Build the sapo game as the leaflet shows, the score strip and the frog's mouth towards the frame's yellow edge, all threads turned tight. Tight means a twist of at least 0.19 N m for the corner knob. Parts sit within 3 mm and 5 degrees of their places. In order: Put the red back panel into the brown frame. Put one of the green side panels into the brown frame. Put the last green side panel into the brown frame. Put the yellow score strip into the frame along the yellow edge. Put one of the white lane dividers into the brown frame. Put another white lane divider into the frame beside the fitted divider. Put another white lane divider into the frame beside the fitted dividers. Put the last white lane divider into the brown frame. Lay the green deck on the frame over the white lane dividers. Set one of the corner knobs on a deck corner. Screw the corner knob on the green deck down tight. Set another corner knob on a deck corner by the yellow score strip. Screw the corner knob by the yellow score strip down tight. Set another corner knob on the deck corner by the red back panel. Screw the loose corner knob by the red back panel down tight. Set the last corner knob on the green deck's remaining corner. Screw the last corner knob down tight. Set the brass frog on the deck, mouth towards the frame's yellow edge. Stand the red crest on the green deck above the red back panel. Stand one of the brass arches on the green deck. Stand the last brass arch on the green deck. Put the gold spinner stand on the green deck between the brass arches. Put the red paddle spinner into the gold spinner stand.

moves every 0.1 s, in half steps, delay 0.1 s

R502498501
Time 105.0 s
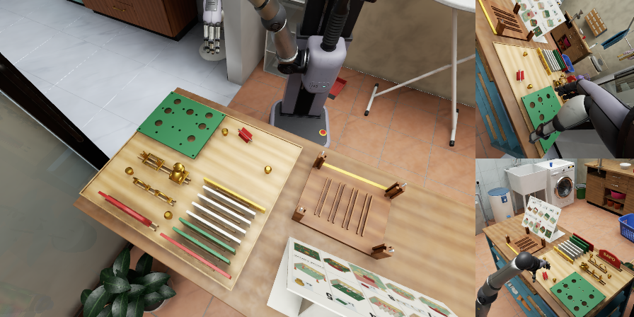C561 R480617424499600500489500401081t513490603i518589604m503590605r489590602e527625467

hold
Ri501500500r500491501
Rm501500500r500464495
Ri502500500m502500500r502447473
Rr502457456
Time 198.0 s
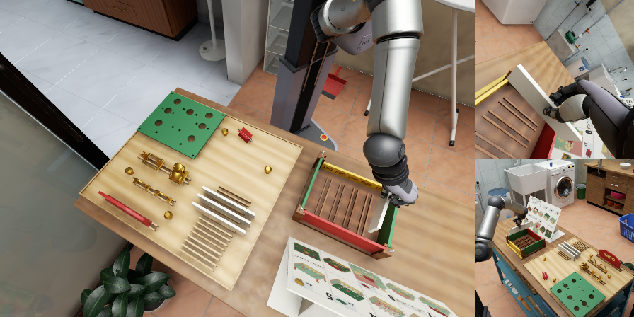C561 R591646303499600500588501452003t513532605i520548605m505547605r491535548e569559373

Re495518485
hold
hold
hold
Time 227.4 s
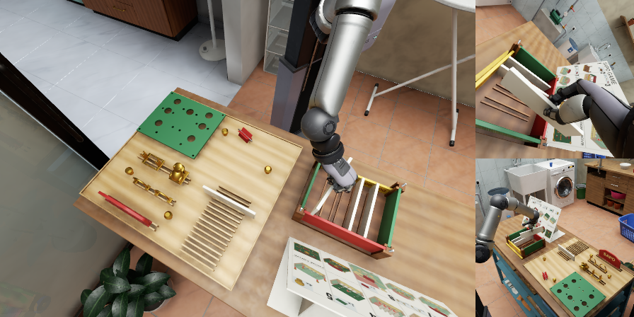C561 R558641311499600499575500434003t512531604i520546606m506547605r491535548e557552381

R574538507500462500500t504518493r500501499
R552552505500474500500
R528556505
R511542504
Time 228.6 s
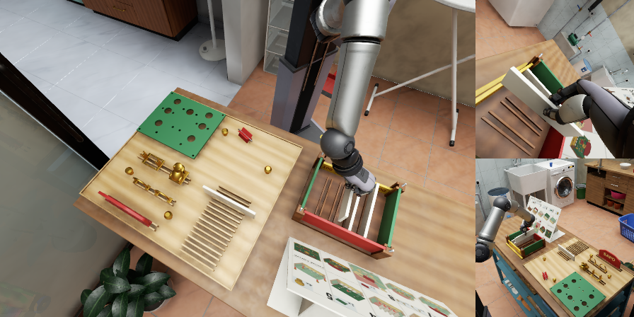C561 R572653312501600500589499454003t512531604i520546606m506547605r491536547e557558374

R498558495e478536474
R499556497e483536476
R500550500e487534478
R501542503e487528484
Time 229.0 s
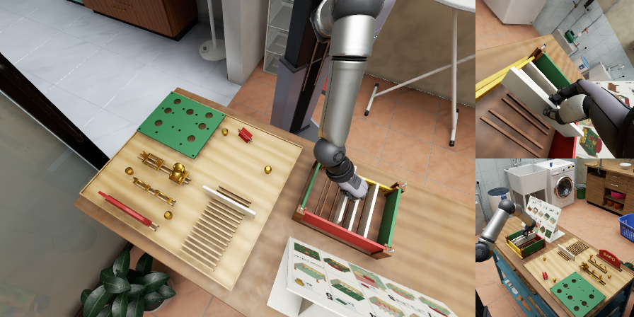C561 R572662311503600499587497450003t512531604i520546606m506547605r491536547e553564371

R501526503e492520488
Re494512493
hold
hold
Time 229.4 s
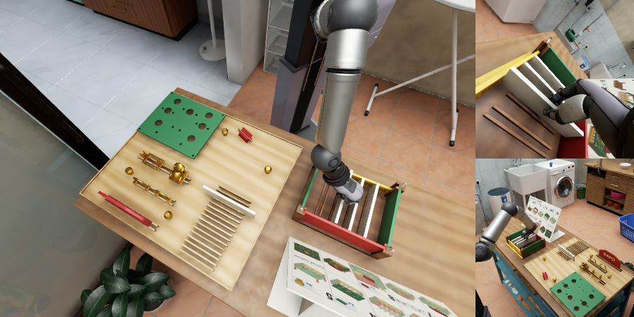C561 R572667311503600499586497450003t512531604i520546606m506547605r491536547e552567368

hold
R501500503
R500504500
R502510501
R500516500
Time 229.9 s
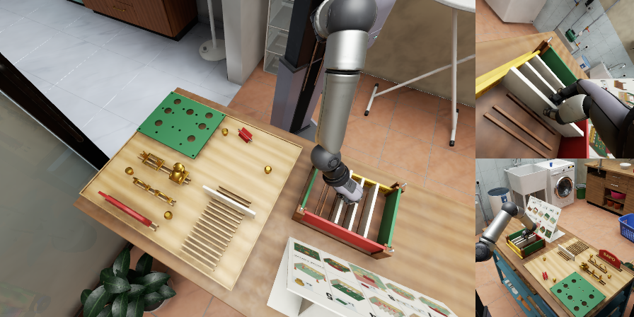C561 R572668311503600499586497450003t512531604i520546606m506547605r491536547e552568368

R500518500501502498500
R499518502503502499500
hold
hold
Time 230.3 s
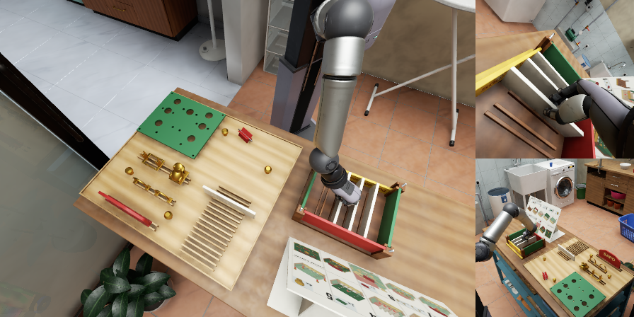C561 R572671311504600499586496449003t512531604i520546606m506547605r491536547e551570367

hold
hold
Rt502509497i499495498m499495498
Rt501500500i500499500m500499500
R502500501t500499500i500502500m500502500
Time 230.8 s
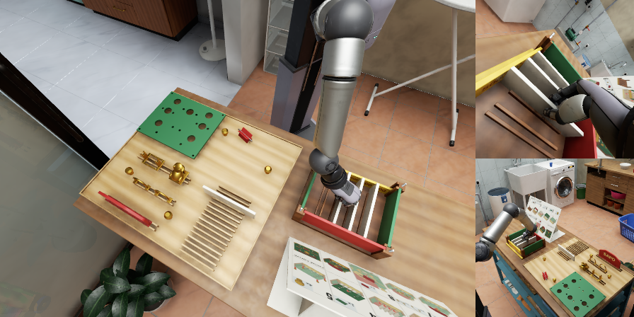C561 R572671311504600500586497449004t512530604i520546606m506547605r491536547e551570367

Rt500498500i500503500m500503500
Rt500497500i500504500m500504500
Rt500495500i499507500m500505500r500499502
Rt500497500i500505499m500503500r500499504
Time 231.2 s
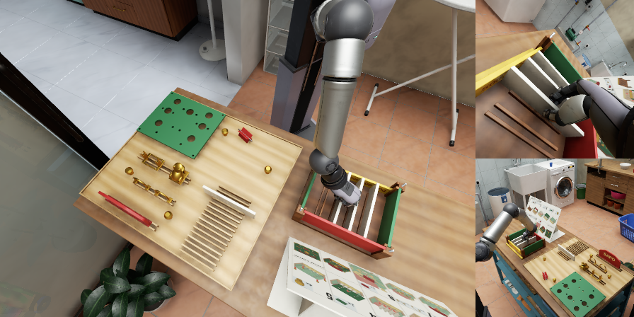C561 R572671311504600500586497449011t512527605i520549606m506551605r491536547e551570367

Rt500499500m499502500r500499504
Rr500499505
Rr500499504
Rr500499504
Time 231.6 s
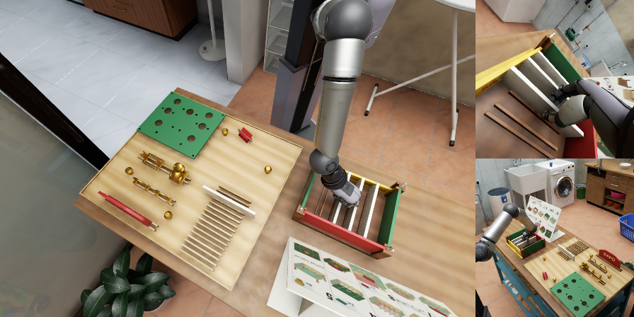C561 R572671311504600500586497449016t512525605i520554605m505553605r491535552e551570367

hold
R501486503
R501466503i500499500
R501440503
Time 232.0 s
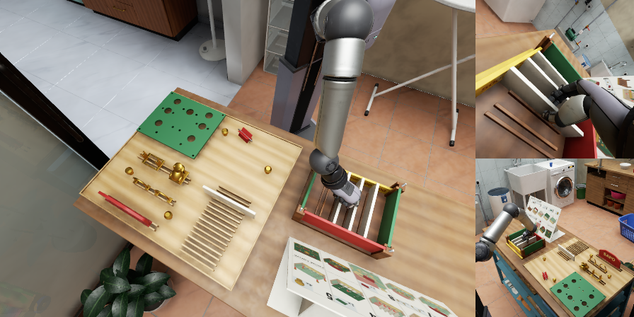C561 R572671311504600500586497449016t512525605i520554605m505553605r491534555e551570367

R501414503e525448529
R493400502500502500500e529440537
R482394502500510500500e526438544
R461410502500520500500e511448543
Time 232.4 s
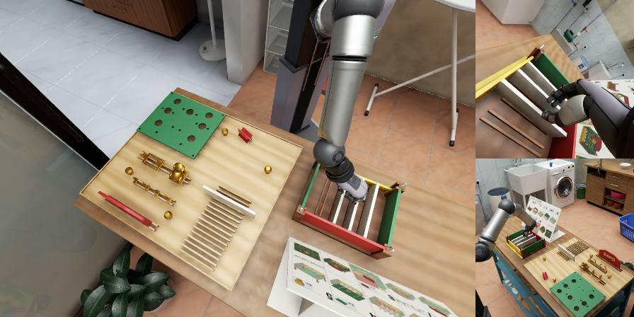C561 R571658311504600500586496449016t512525605i520553605m505553605r491534555e554563371

R438440504500532500500
R420468501502542501500
R411486502502546501500
R408494501501548503500
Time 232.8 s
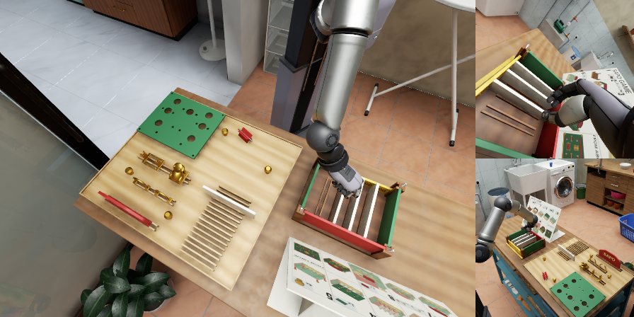C561 R562649311504600499576497435016t512525605i520553605m505553605r491534555e554556377

R407498502501550503500
R407498502499550502500e479494511
R406498504499550502500
R407500502499550502500
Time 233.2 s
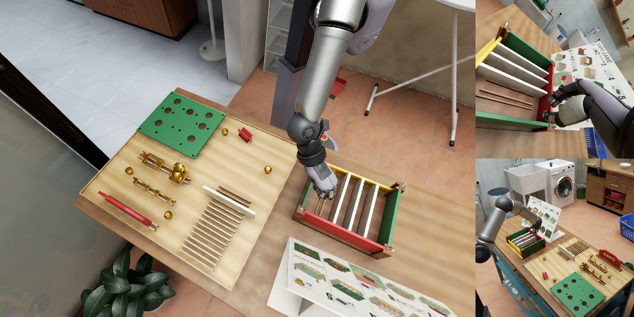C561 R547649311503600499556497417016t512525605i520553605m505553605r491534555e550555380

R407502502501550503500
R405506502502550501500
R405510502501550503500
R405516502502550501500
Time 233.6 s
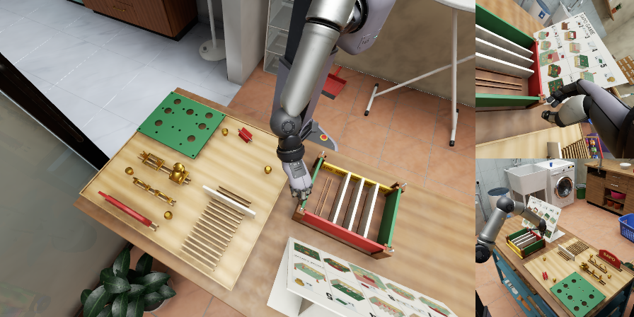C561 R532649311502600499532498405016t512525605i520553605m505553605r491534555e547555381

R407518502501550503500e483518489
R405520502501550503500e484522485
R407520502501550503500e485524483
R407520502502550501500e486528482
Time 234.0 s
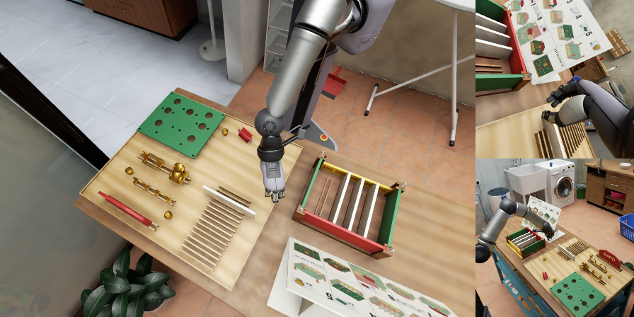C561 R518652311501600499506499400016t512525605i520553605m505553605r491534555e544557379

R405520502500550500500e486530480
R405520502499550502500
R405520502501550503500
R408522501501548503500
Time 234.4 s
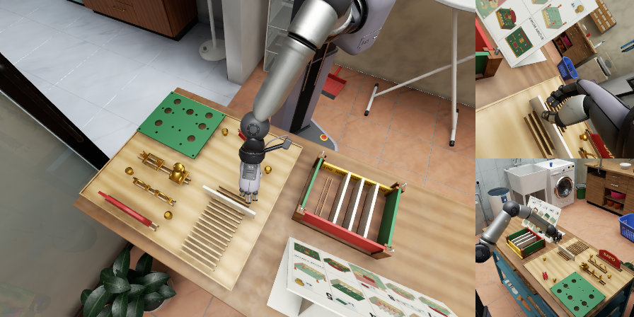C561 R503656311501600499479499402016t512525605i520553605m505553605r491534555e542561376

R409524501501548503500
R422530502499542502500
R445538502499530502500
R470538501500518500500
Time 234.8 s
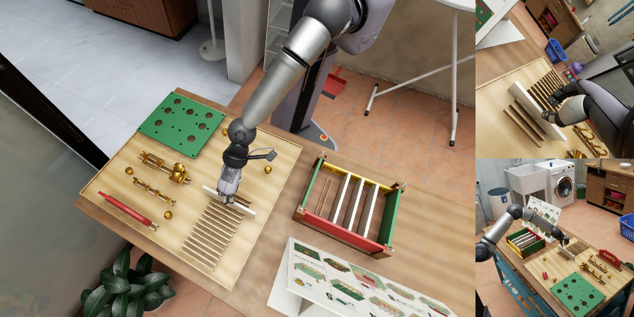C561 R489660311500600500456500410016t512525605i520553605m505553605r491534555e541568371

R487526501500508500500
hold
hold
hold
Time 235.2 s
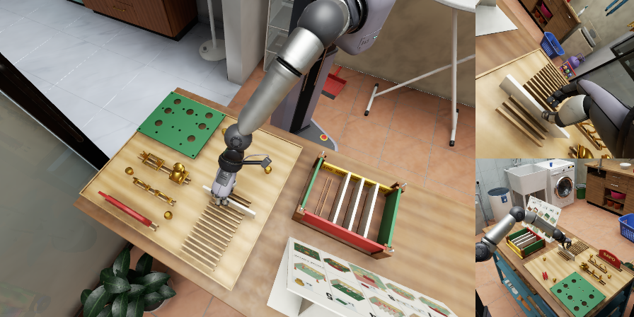C561 R486664311500600500451500413016t512525605i520553605m505553605r491534555e539572370

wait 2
R502516501
R504532501
R504544501
R501544503e472526500
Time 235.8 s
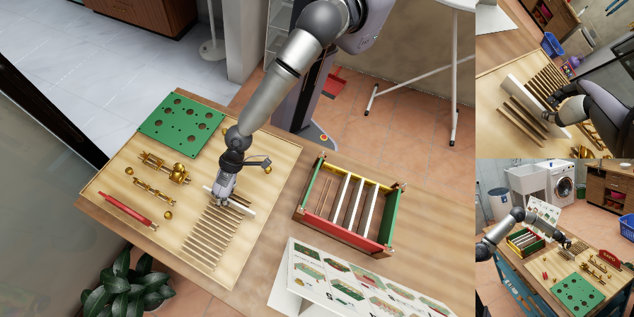C561 R486666311500600500451500413016t512525605i520553605m505553605r491534555e537573370

R501530503e481520499
hold
hold
R502500501
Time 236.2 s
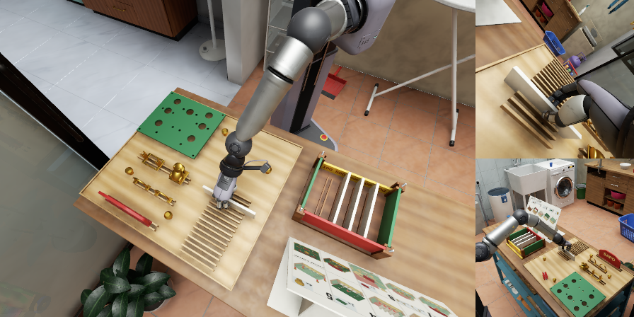C561 R486672311500600500451500413016t512525605i520553605m505553605r491534555e534576370

hold
hold
Rt500505500i500496500m500496500
Rt500506500m500495500
Rt500506500i500495500m500495500
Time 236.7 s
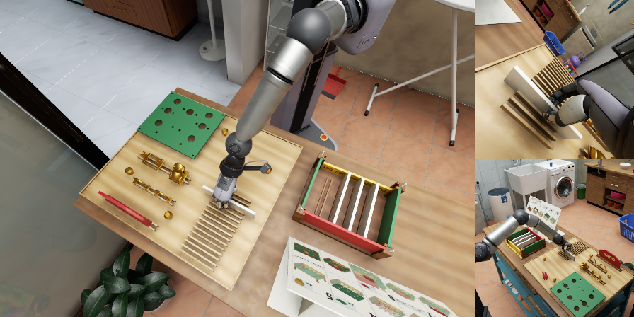C561 R486672311500600500451500413014t512526605i520552605m505553605r491534555e534577370

Rt500506500i500495500m500495500
Rt500501500i500495500m500495500
Rt501505498i499498499m500498499
Rt502513495i499497498m499496497r500500498
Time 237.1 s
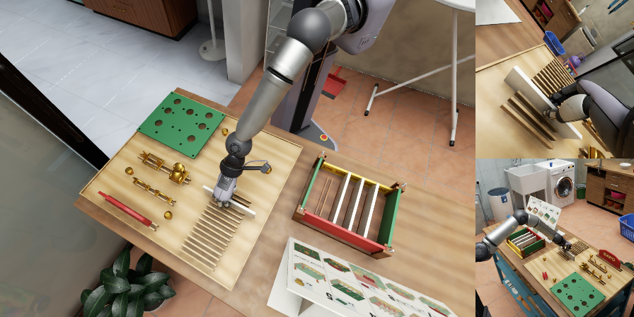C561 R486672311500600500451500413005t512529606i520547606m506547606r491534555e534577370

Rt502519492i498494497m499494496
Rt502518493i498493497m499492496r500500497
Ri498492497
R501492503i499491497r500500498
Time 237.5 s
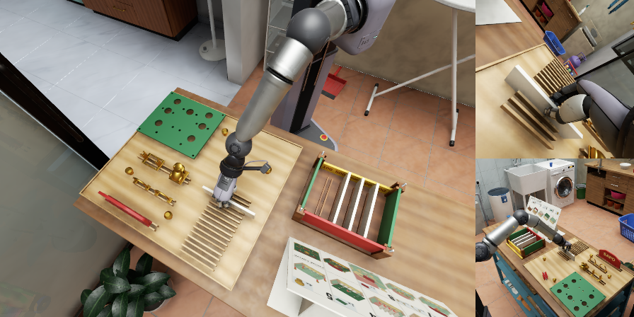C561 R486672311500600500451500413003t512532604i519548605m505548605r491534553e534577370

R503474503r500500498
R506450502500498500500r500500498
R518422503500490500500
R537406504500478500500r500501498
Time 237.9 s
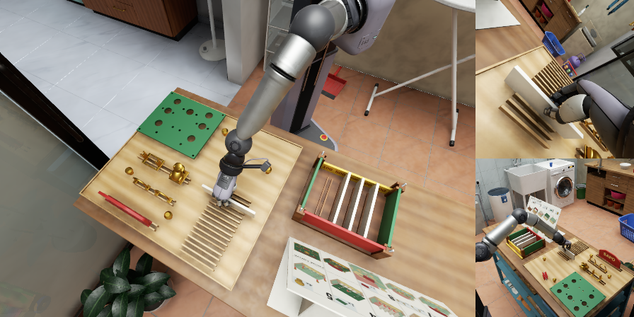C561 R486668311500600500452500412003t512532604i520547605m505548605r491534550e535575370

R557410507500466500500
R574422509500456500500
R582434510500452500500r500501498
R586440510500448500500e529448531
